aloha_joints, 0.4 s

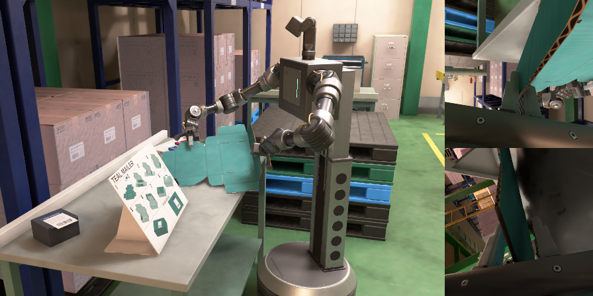R joints 52 30 -54 61 -56 30 120, 622 -125 954, 13 93 -34, -15 -32 -94, 36. L joints 57 58 -97 129 -17 -2 37, 340 107 969, 4 -87 -49, 98 -7 19, 3. Torso joints 827. Base. Camera 915 1908 1589, -21 -93 -30, -97 22 -1
[0.988, 1.012, -1.690, 2.255, -0.304, -0.030, 0.639, 0.03, 0.902, 0.523, -0.935, 1.058, -0.982, 0.521, 2.100, 0.33, 0.827, 0.000, 0.000, 0.000]

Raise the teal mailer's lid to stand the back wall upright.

[0.984, 1.014, -1.690, 2.251, -0.299, -0.022, 0.637, 0.00, 0.904, 0.523, -0.935, 1.064, -0.983, 0.508, 2.104, 0.00, 0.827, 0.000, 0.000, 0.000]
